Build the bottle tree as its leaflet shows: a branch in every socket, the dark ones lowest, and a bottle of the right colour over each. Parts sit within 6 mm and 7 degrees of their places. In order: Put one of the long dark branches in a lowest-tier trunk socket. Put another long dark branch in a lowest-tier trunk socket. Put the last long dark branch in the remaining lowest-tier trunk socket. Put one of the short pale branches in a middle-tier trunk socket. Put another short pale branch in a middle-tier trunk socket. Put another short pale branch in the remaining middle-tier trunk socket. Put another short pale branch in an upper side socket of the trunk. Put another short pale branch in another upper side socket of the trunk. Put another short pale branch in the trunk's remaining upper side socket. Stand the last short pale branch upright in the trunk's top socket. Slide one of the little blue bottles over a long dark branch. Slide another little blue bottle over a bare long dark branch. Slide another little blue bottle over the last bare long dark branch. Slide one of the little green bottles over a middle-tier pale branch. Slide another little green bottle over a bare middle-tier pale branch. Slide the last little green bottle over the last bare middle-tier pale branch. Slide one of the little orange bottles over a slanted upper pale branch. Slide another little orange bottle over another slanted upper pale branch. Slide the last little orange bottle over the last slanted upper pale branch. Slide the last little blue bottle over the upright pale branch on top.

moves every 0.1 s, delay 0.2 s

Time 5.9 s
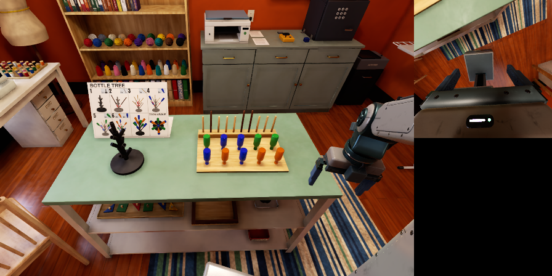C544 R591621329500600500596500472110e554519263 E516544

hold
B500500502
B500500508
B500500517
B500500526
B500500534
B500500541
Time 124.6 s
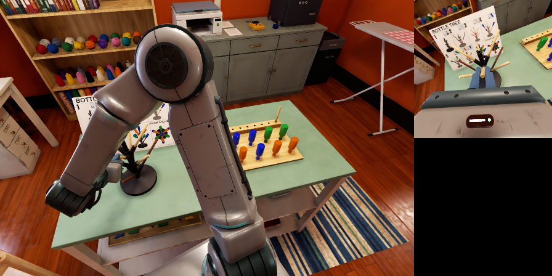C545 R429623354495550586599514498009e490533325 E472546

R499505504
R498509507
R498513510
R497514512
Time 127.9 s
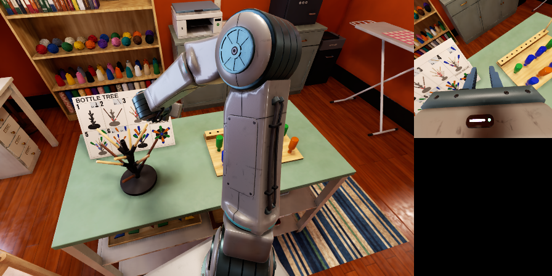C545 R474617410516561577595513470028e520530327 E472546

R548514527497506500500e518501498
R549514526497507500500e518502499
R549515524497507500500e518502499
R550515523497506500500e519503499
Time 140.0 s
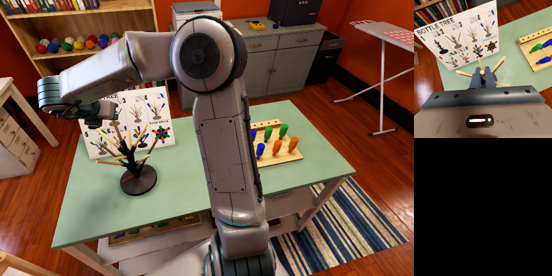C545 R425605380504577564600501493009e503532329 E472546

R499518502
R499517501
R499511501
R499505501
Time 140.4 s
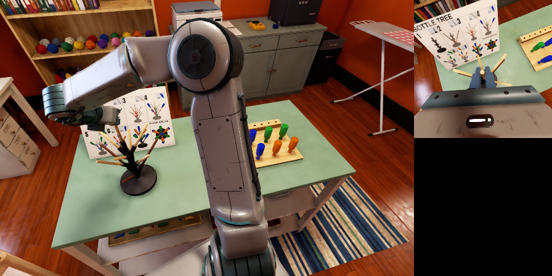C545 R425610380504577564600501493009e501533331 E472546

hold
hold
R499501501500500500515
hold
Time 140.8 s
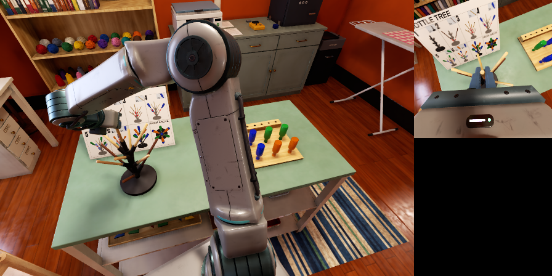C545 R425613380504577564600501493009e501534331 E472546

hold
hold
R499500501
R499492498
R498483495
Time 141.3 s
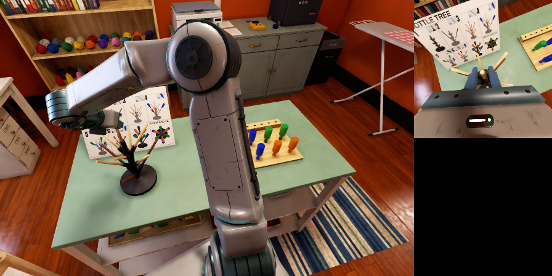C545 R425613380504577564600501493024e501534331 E472546

R498475492e511486479
R501472492500500500532
R517478500500502499500
R533486508501504499500
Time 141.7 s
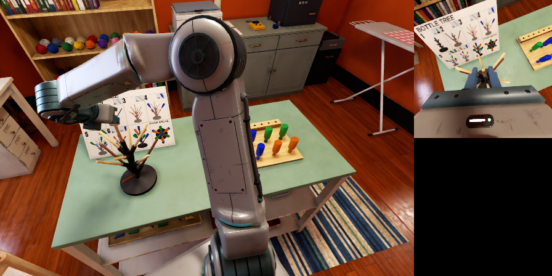C545 R425604377503577564600501493024e502532328 E472546

R543495516503507499500
R548501520504509498500
R548507523504510498500
R547511523504510498500
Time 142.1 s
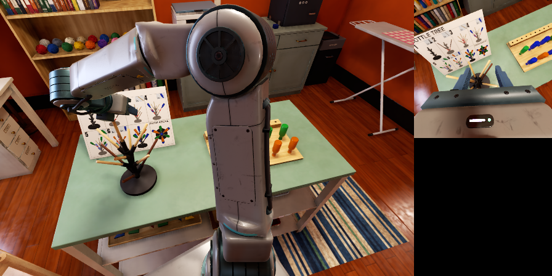C545 R440599380510575566599500486056e509526319 E472546

R545518523504511498500
R543524522504511497500
R539530521504510497500e506501503
R536535518504510498500e505504511
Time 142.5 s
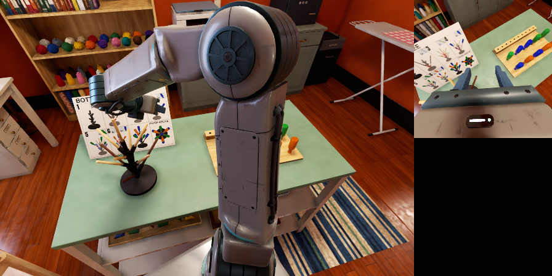C545 R460604390522570568595498470056e514524315 E472546

R533540515504511498500e502507516
R529543511504510498500e499510520
R527545508505510497500e498513523
R527545505505510497500e497515524
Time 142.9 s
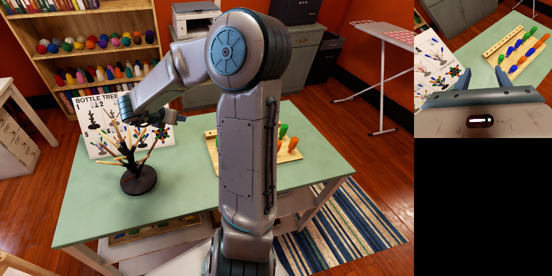C545 R476620396535565567590498456056e515529325 E472546

R529545502504510498500e498516523
R531543499504510498500e500516522
R534541498504510498500
R536539497504510498500
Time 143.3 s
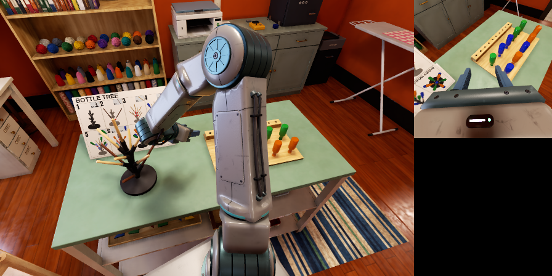C545 R489638398547560565582498443056e514538339 E472546

R539536496504510498500
R541532496504510498500
R538527497503509498500e512514514
R532522498502507498500e513512510
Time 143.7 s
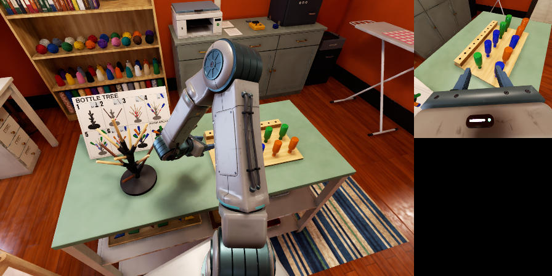C545 R505654396558554561572500431056e514548351 E472546

R524517499502504499500
R515512500501502499500
R507507501
hold
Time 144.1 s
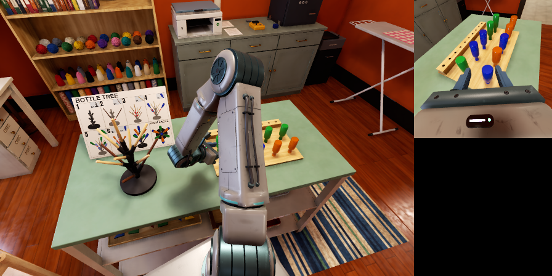C545 R518662395564551557566501425056e518555357 E472546

hold
hold
R503507501
R507513501
R510520504
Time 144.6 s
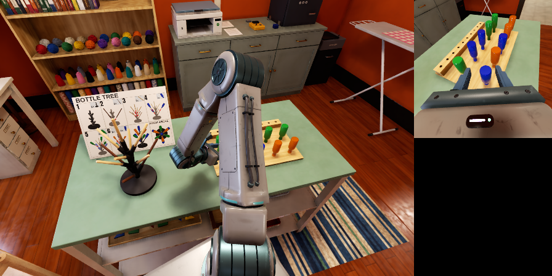C545 R519663395565550557566501425056e518556358 E472546

R509523508
R508522509
R506517507e508509506
R504512505
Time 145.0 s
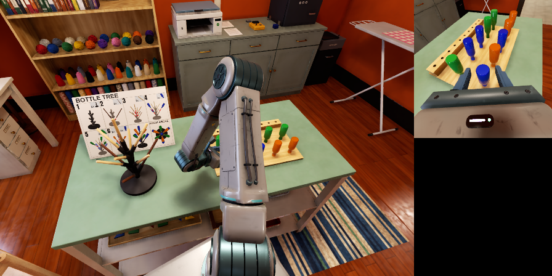C545 R523670397565550557566501425056e519562362 E472546

R502508503500500500460
R500505502500500500460
R499503502500500500460
R500502502500500500490
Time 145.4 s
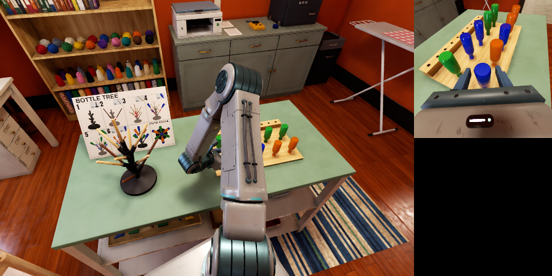C545 R525675398565550557565501424052e521567365 E472546

R500502502500500500490
R500502502500500500490
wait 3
R499493501
R499482501
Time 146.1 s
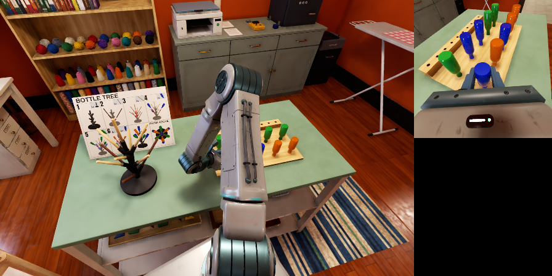C545 R525675399565550557565501424033e521567365 E472546

R499470501
R499463501e507460471
R495460502499499500500e506459467
R489459502499498499500e501460464
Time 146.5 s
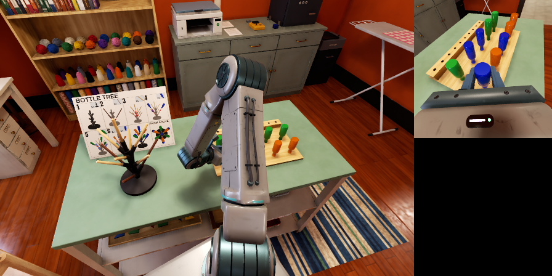C545 R525665399565550557566501425033e521560360 E472546

R479457503498496498500e495462463
R472457503497495497500e492465462
R467458504497494496500
R464461504496494496500
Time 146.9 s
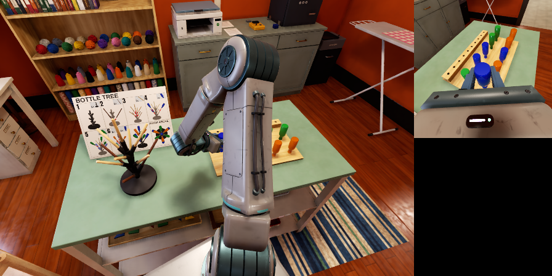C545 R519647399563551559569498428033e521545348 E472546

R460464504496493496500
R459466503496493496500
R458468504497493496500
R456469504497493497500e492488481
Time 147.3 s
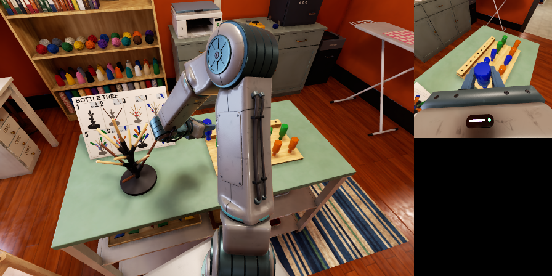C545 R503630400560550562575490435033e515536337 E472546

R454471504496493497500e492491485
R454473503496494496500e490494487
R452476503496493496500e487496490
R450478503497493496500e487498493
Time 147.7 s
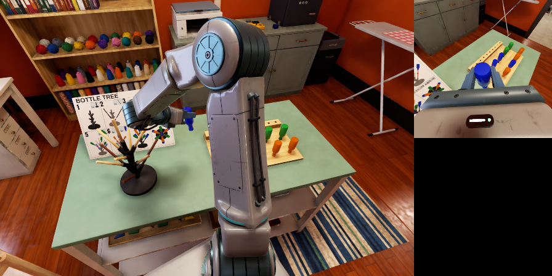C545 R484616401556551565581482444033e510533332 E472546

R450480503497493496500e485500497
R449482503496493496500
R447484503496493496500
R447487502497493496500
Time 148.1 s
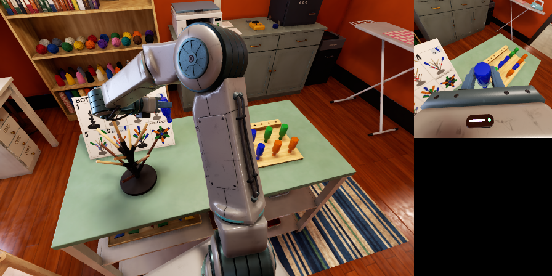C545 R463606401553551568585475453033e503535334 E472546

R446489502497493497500
R446491502497493497500
R446495502497492496500
R445499501496492496500
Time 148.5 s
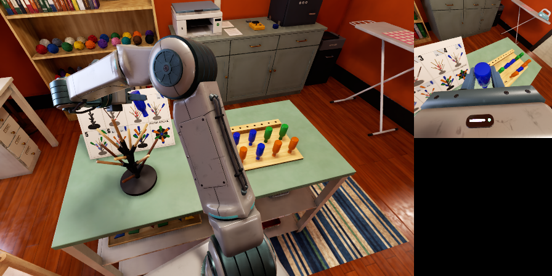C545 R440600401549552570587468463033e491541338 E472546

R445502501496493496500e469519501
R445505501497493496500e467522499
R445510500497493497500
R446514499497493497500
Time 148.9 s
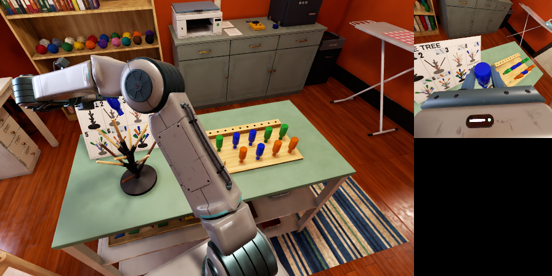C545 R417599401544554572588461475033e476552341 E472546

R448520499497492496500
R451527499497492496500
R457534498497492497500
R464540497497493497500
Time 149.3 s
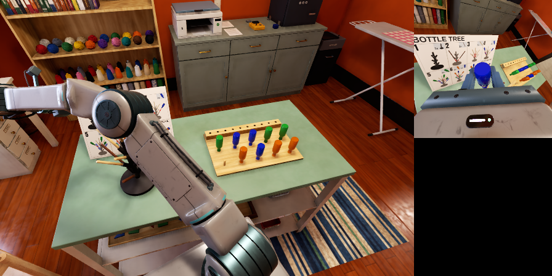C545 R395605400540555573588455486033e457567338 E472546

R477541497497494497500
R488539497498496498500
R498529499499497499500
R501520500
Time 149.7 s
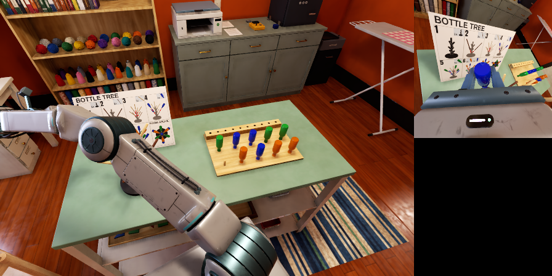C545 R383621398536557574587450496033e446582335 E472546

R501510500
R499504501
R499501502499500500500
hold
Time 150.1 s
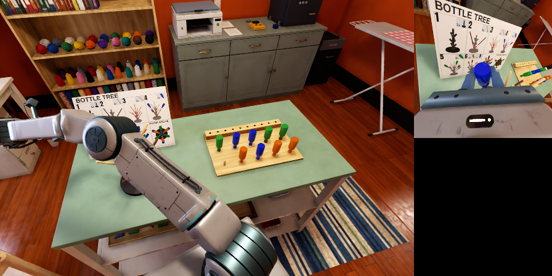C545 R384628397535557575586450498033e446583337 E472546

R499503501500500500507
R503509500
R507515500
R507514501
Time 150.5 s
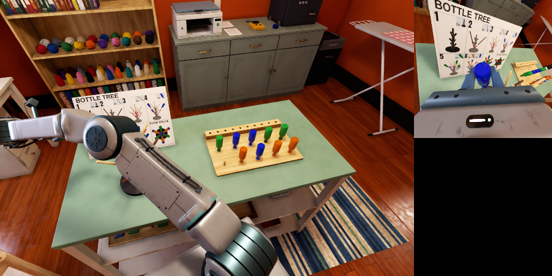C545 R384629397534557575586450498033e447583337 E472546

R504511500
R502508500
R501507500
R503509500499500498500
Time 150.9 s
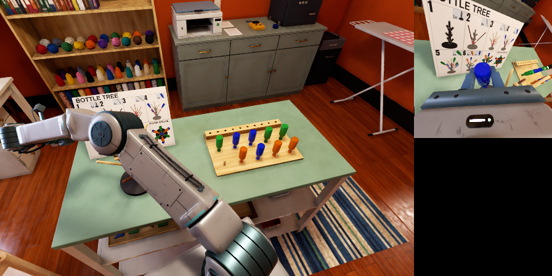C545 R387633396534557575586450498033e449581339 E472546

R505513499498500496500
R509521497497500493500
R513527495496500491500
R515530494497500491500
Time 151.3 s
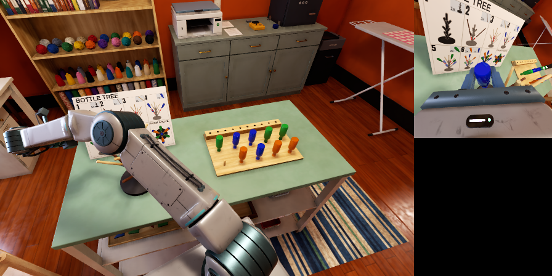C545 R389637396537557574584446499033e450582340 E472546

R516529494497500493500
R514523495498500496500
R511516497
R506510499
